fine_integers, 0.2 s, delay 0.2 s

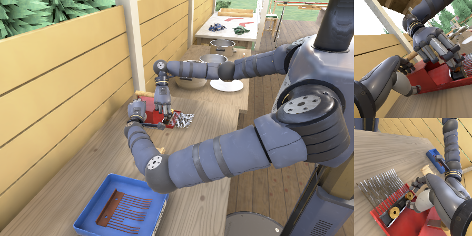R 561 -125 49, -1 2 -100, -51 86 3, 33, tips 15 23 125, 23 70 125, 6 71 125, -10 40 66, -21 39 59. L 657 -70 67, 35 -63 -69, -33 61 -72, 48, tips 15 -15 124, 21 -78 125, 4 -78 125, -13 -79 122, -28 -81 110. Base. Camera 157 630 628, 35 -74 -57, -91 -42 0
56127,-12526,4903,8375,-30209,-385,3256,1492,2292,12451,2328,7028,12506,599,7067,12485,-1024,3995,6604,-2128,3869,5926,65657,-7003,6720,-6650,26362,-11192,4784,1505,-1523,12437,2135,-7806,12527,364,-7808,12478,-1285,-7887,12171,-2778,-8068,10969,0,0,0

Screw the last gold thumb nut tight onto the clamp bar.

56323,-12572,4125,7731,-30338,-349,1908,1503,3073,12452,2328,6380,12558,597,6417,12536,-1027,3995,6600,-2095,3871,5943,65721,-6856,5062,-6840,26658,-10776,3320,1521,-1486,12433,2037,-7707,12527,468,-5755,11975,-1290,-7902,12172,-2773,-8086,10967,-17,-3,2
